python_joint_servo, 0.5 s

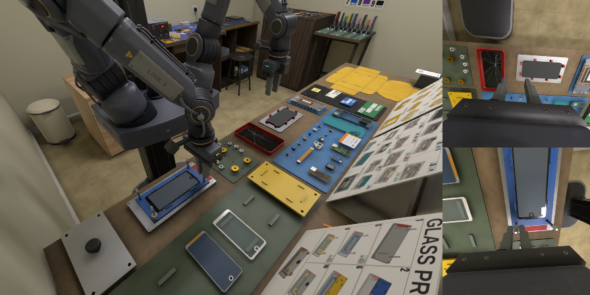R joints -2 42 15 112 -47 42 -37, 414 -110 65, 0 0 -100, -100 -1 0, 13. L joints 1 8 -10 120 -24 50 3, 349 301 172, 0 0 -100, 1 100 0, 35. Torso joints 511. Base. Camera 755 -377 533, -54 54 -65, 70 72 1
right.servo_j([-0.032, 0.740, 0.268, 1.956, -0.828, 0.738, -0.644])
right.gripper.move(0.013)
left.servo_j([0.025, 0.146, -0.177, 2.097, -0.416, 0.875, 0.056])
left.gripper.move(0.035)
torso.move(0.511)
base.move(0.000, 0.000, 0.000)

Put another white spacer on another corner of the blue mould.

right.servo_j([-0.041, 0.807, 0.219, 1.954, -0.886, 0.667, -0.602])
right.gripper.move(0.010)
